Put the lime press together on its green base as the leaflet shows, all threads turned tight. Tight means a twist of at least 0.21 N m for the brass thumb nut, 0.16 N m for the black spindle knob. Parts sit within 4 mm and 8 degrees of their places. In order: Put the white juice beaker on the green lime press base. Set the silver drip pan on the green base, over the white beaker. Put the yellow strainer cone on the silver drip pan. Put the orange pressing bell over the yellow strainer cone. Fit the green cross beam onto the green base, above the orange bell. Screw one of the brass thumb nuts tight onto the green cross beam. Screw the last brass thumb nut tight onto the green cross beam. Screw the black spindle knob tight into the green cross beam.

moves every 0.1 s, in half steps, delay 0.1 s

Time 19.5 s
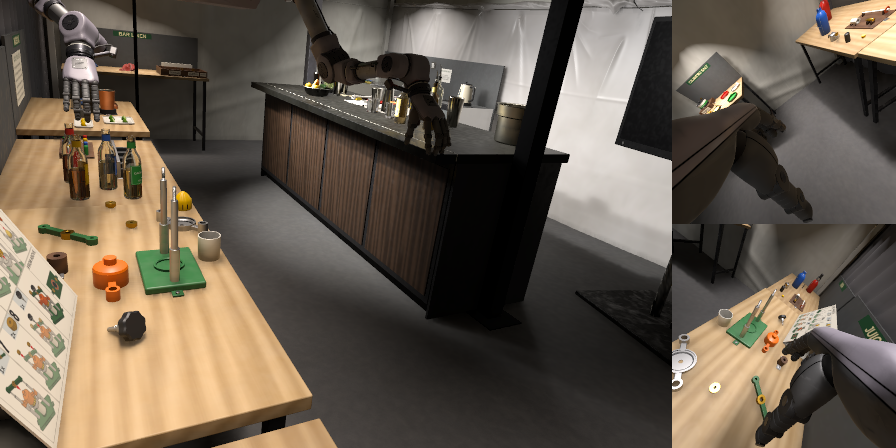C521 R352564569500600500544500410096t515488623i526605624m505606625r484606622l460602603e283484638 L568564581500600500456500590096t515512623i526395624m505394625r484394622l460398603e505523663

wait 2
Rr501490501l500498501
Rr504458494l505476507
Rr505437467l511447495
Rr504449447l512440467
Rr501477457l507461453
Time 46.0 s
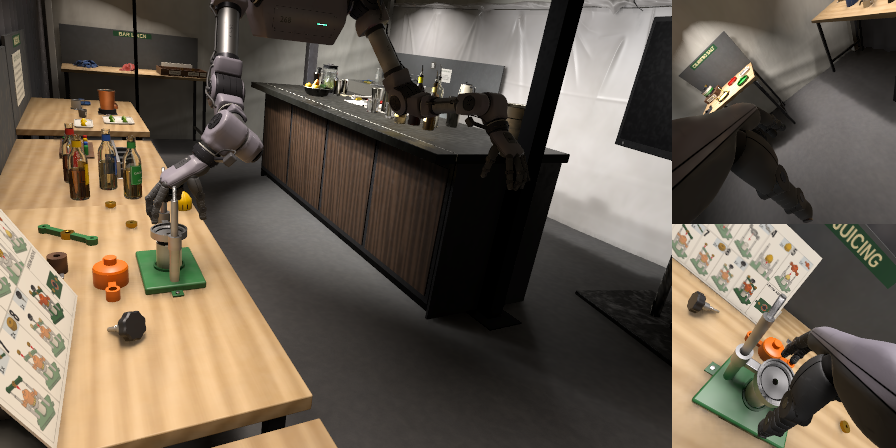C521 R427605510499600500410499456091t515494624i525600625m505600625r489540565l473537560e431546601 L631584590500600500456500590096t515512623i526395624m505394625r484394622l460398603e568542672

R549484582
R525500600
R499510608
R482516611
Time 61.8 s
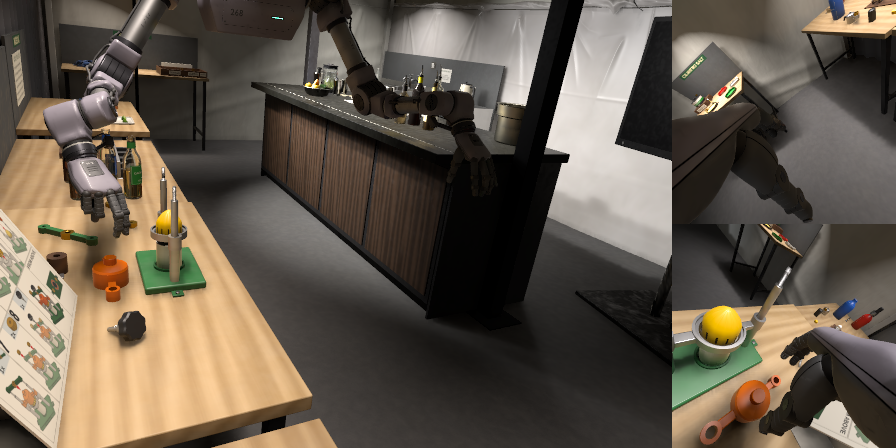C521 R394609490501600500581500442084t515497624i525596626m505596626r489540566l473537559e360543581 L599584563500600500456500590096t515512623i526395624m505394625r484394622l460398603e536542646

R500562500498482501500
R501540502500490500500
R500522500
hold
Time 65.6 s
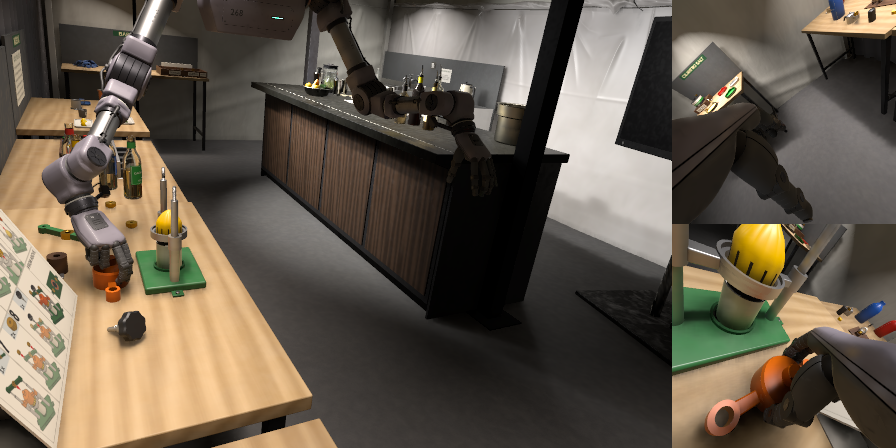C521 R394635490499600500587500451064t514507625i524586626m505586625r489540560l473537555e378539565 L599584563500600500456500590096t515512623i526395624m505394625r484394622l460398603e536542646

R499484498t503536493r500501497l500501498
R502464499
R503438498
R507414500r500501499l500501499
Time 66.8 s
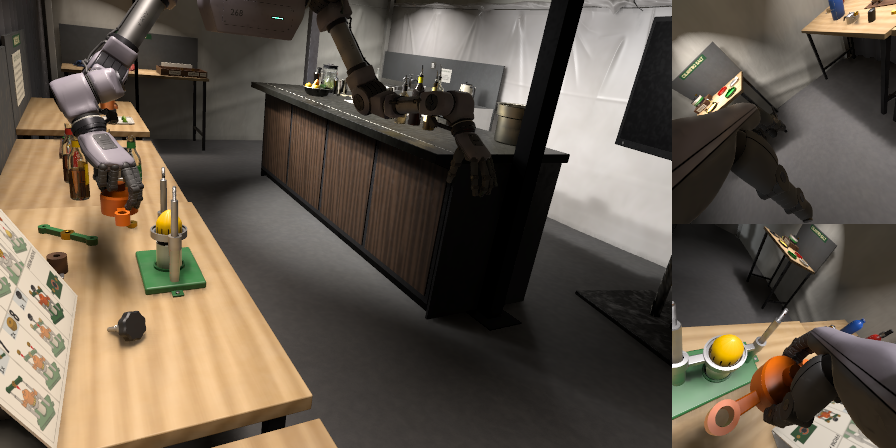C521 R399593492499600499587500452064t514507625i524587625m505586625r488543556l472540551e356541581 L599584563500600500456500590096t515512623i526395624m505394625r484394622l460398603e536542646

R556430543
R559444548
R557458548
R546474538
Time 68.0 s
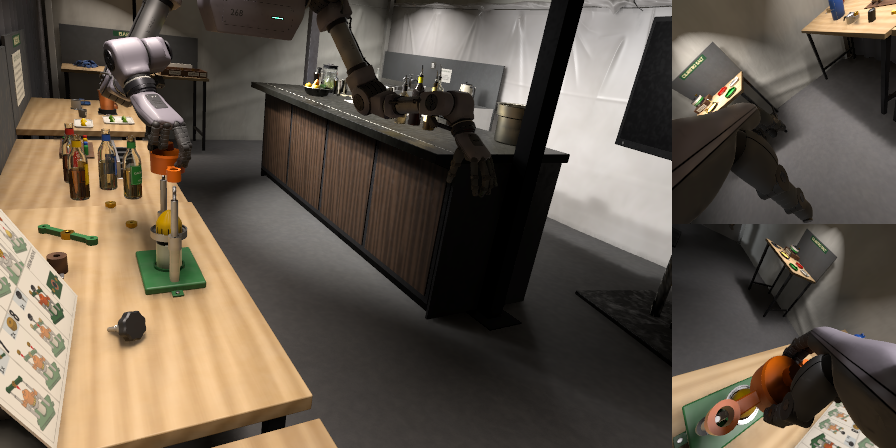C521 R420573509500600499588500452064t514507625i524586625m505586625r488543556l472540551e364547589 L599584563500600500456500590096t515512623i526395624m505394625r484394622l460398603e536542646

hold
hold
R502504499
R500512500499498503500
R501522502
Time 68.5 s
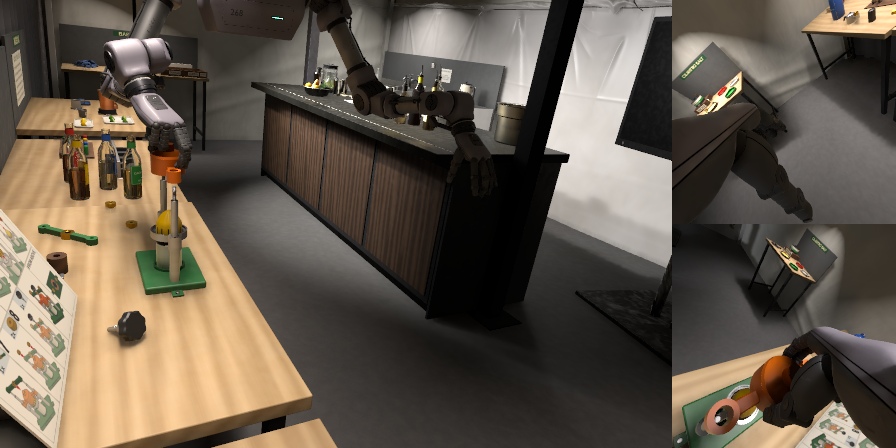C521 R420574509500600499588500452064t515507625i524586625m505586625r488543556l472540551e364548589 L599584563500600500456500590096t515512623i526395624m505394625r484394622l460398603e536542646

R501528502498500501500
R500530500
R500528500
R500524500
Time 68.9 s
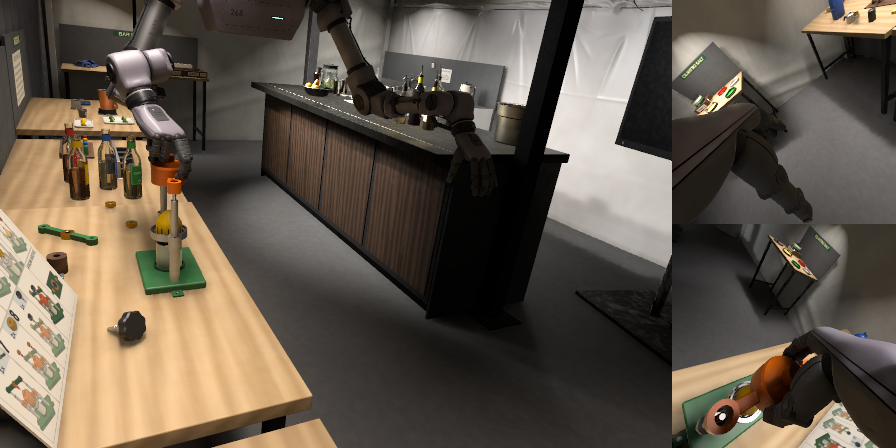C521 R420579509499600499588501452064t515507625i524586625m505586625r488543556l472540551e367549591 L599584563500600500456500590096t515512623i526395624m505394625r484394622l460398603e536542646

R501516497
R499512498
R500510500
R500516500
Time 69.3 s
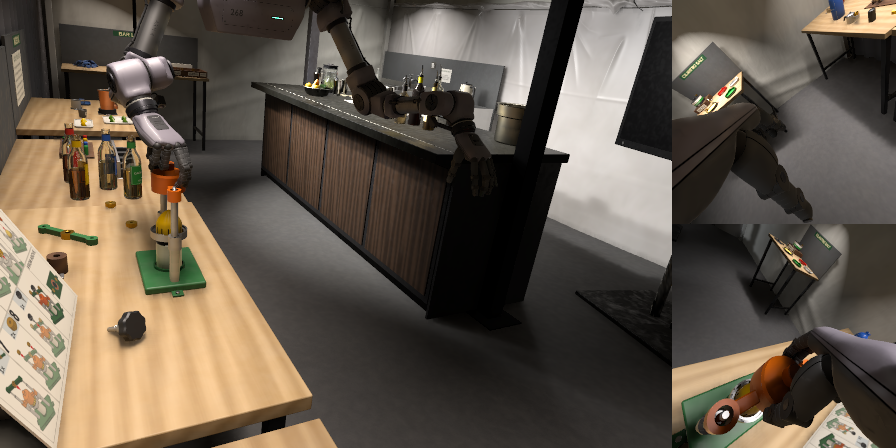C521 R420584509499600498588501452064t515507625i524586625m505586625r488543556l472540551e368550592 L599584563500600500456500590096t515512623i526395624m505394625r484394622l460398603e536542646

R502524499
R502536499
R500548500
R500552500
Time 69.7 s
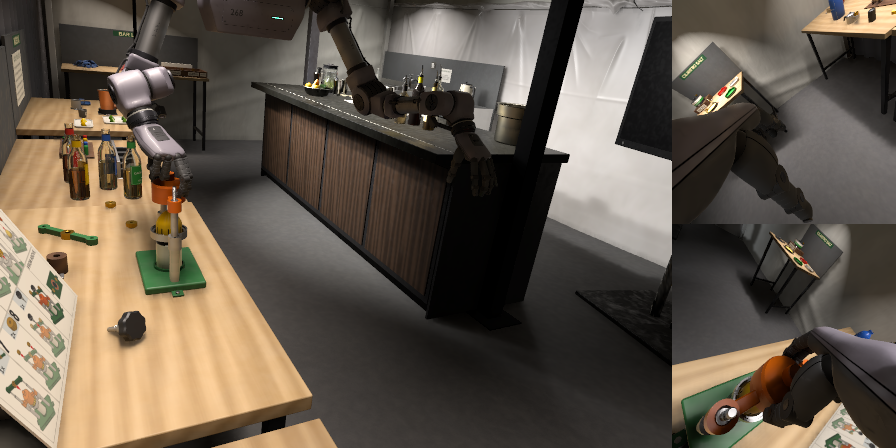C521 R420591509499600499588501452064t515507625i524586625m505586625r488543556l472540551e370551594 L599584563500600500456500590096t515512623i526395624m505394625r484394622l460398603e536542646

R500550500
R500540500
R500528500
R500518500
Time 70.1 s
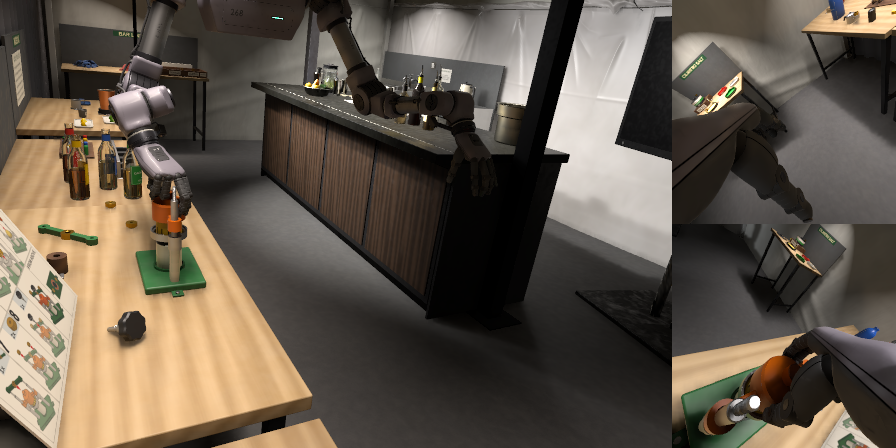C521 R420601509499600499588501452064t515507625i524586625m505586625r488543556l472540551e373552595 L599584563500600500456500590096t515512623i526395624m505394625r484394622l460398603e536542646

R500512500
R500506500
hold
R499500498
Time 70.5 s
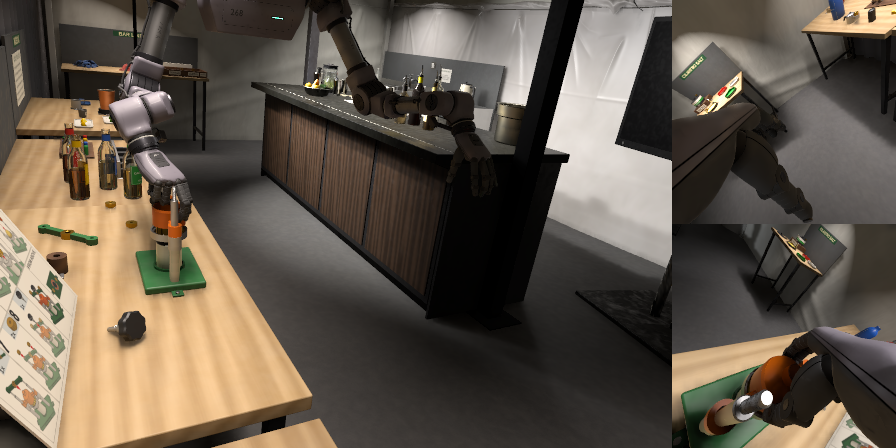C521 R420604509499600498588500452064t515507625i524586625m505586625r488543556l472540551e374552596 L599584563500600500456500590096t515512623i526395624m505394625r484394622l460398603e536542646

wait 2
R500500500
R500502500t502527496i499486499m500486497
R500500500t501509500i500495500m500495500
Rt500499500i500501500m500501500
hold
Ri500501500m500501500
Rt500501500i500501500m500501500
Rt500498500i500503500m500503500
Rt500493500i501507500m500507500r500499503l500499502
Rt500491500i501508500m500508500r500499505l501498505
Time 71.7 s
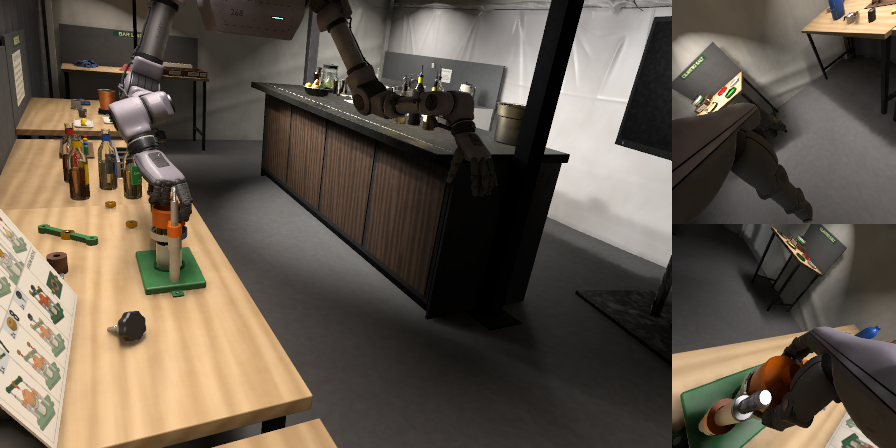C521 R420604509499600498588500452070t515504624i524589625m505589625r488543556l472540551e374552596 L599584563500600500456500590096t515512623i526395624m505394625r484394622l460398603e536542646

Rt500495500i500505500m500505500r500499506l501498506
Rt500499500i500501500m500501500r500499506l500499505
R500494500500502500500t500502500i500498500r500499505l500500504
R500486500500504500500r500499504
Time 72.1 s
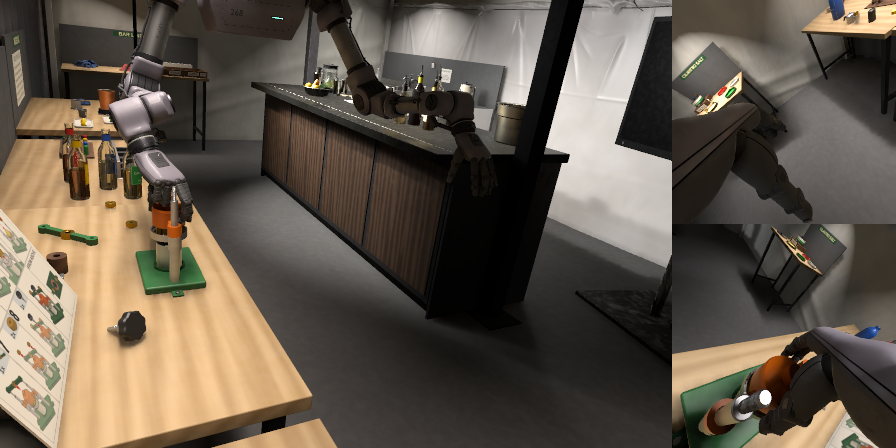C521 R420604509499600498588501452084t515497625i525596625m505595625r489541563l473538557e374552596 L599584563500600500456500590096t515512623i526395624m505394625r484394622l460398603e536542646

R500478500500506500500i500499500
R500472500500508500500
R498470501500508500500
R498470501500508500500
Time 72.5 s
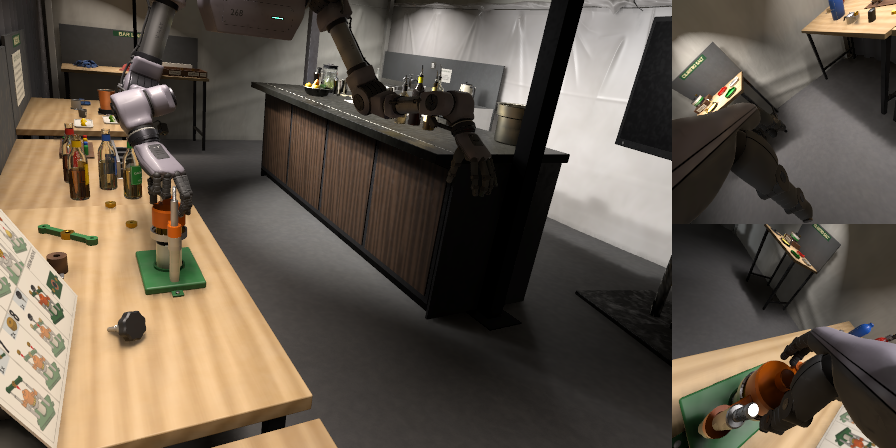C521 R420599509499600498585500448081t515499625i525595625m505595625r489540566l473538559e373552596 L599584563500600500456500590096t515512623i526395624m505394625r484394622l460398603e536542646

R494462501500512500500
R488450503502516499500
R467446508502522499500
R443448513500528500500
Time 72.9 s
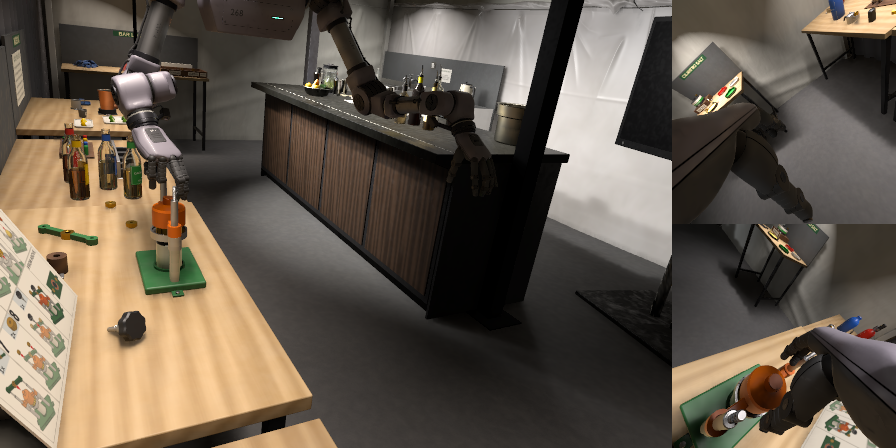C521 R418591509499600499581500441081t515499625i525595625m505595625r489540566l473538559e370552597 L599584563500600500456500590096t515512623i526395624m505394625r484394622l460398603e536542646

R420466522500532500500
R410490528500534500500
R408510534500536500500
R414526535502536499500
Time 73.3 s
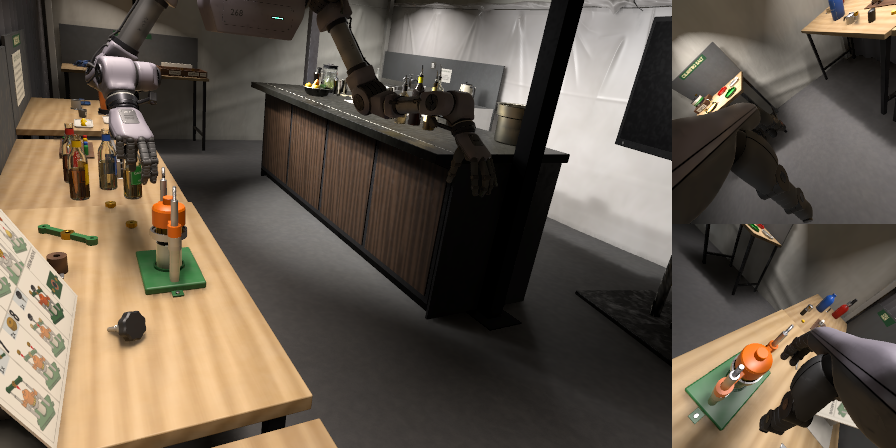C521 R401584514498600499563500422081t515499625i525595625m505595625r489540566l473538559e349544603 L599584563500600500456500590096t515512623i526395624m505394625r484394622l460398603e536542646

R418538538502536499500
R426544535499536498500
R428550536500536500500
R429554538500536500500
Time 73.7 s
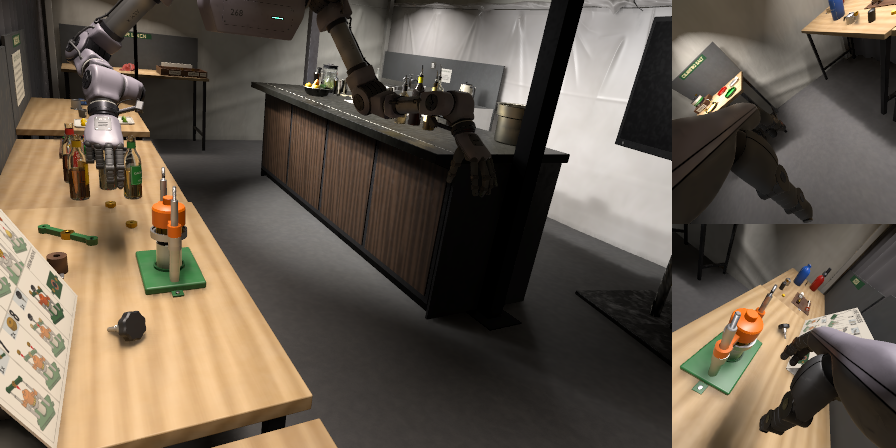C521 R383592522499600500539500408081t515499625i525595625m505595625r489540566l473538559e332532612 L599584563500600500456500590096t515512623i526395624m505394625r484394622l460398603e536542646

R431556537500536500500
R431558537500536500500
R431560537500536500500
R431562537500536500500
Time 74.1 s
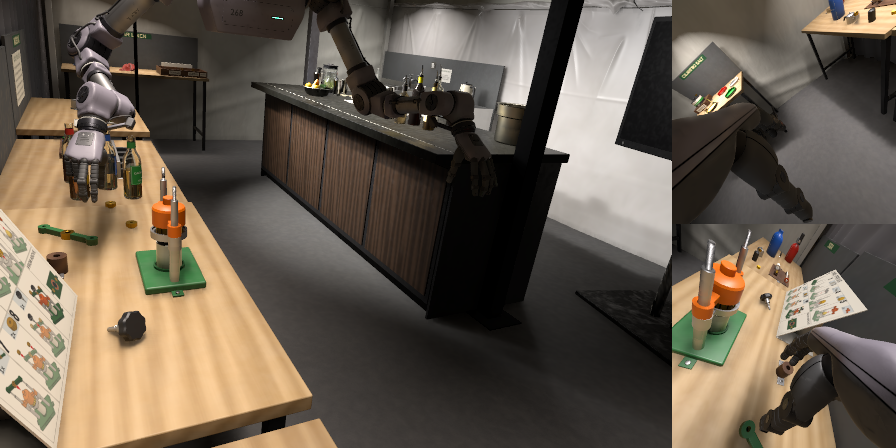C521 R368604530500600500514500401081t515499625i525595625m505595625r489540566l473538559e329528621 L599584563500600500456500590096t515512623i526395624m505394625r484394622l460398603e536542646

R429566538500536500500
R432566538500536500500
R434566537500534500500
R439564534498530501500
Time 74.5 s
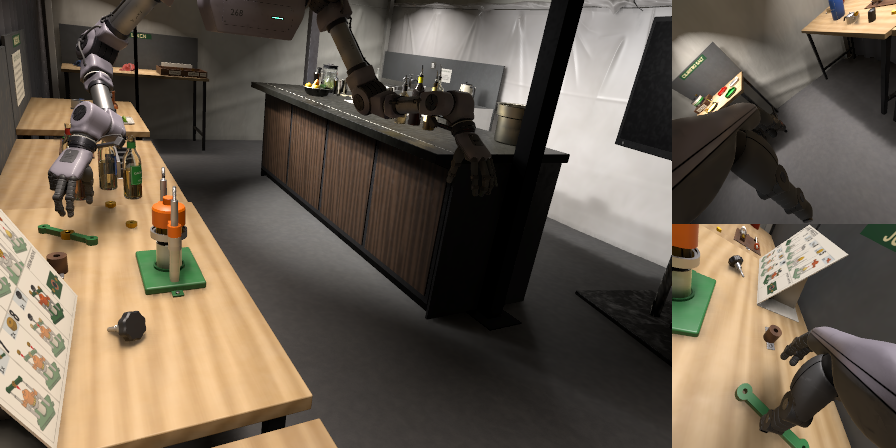C521 R353618538500600501487501401081t515499625i525595625m505595625r489540566l473538559e331529629 L599584563500600500456500590096t515512623i526395624m505394625r484394622l460398603e536542646

R452556524498524501500
R470546516500518500500
R484530508500510500500
R495514503
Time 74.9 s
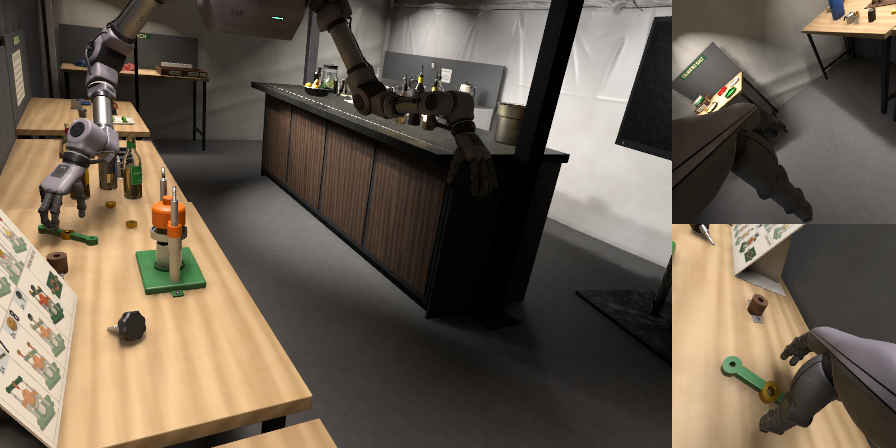C521 R344629543500600500472500404081t515499625i525595625m505595625r489540566l473538559e336533631 L599584563500600500456500590096t515512623i526395624m505394625r484394622l460398603e536542646

hold
hold
R499502498
R499518498500502500500t500503500i500496500m500496500
R496534498t500507500i499493500m500493500
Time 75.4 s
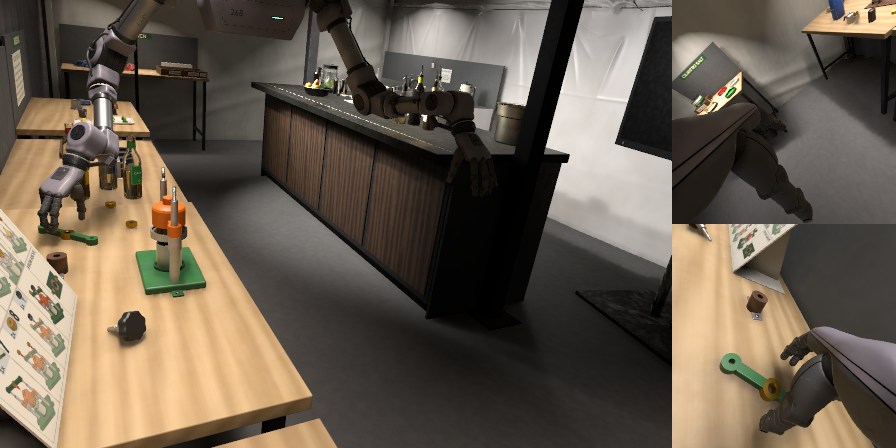C521 R344630543500600500471500404081t515499625i525595625m505595625r489540566l473538559e337534631 L599584563500600500456500590096t515512623i526395624m505394625r484394622l460398603e536542646

R499536498t500510500i499490500m500490500
R499530498t500511500i499490500m500489500
R500518500t500511500i499489500m500489500
R500508500t500502500i500499500m500499500
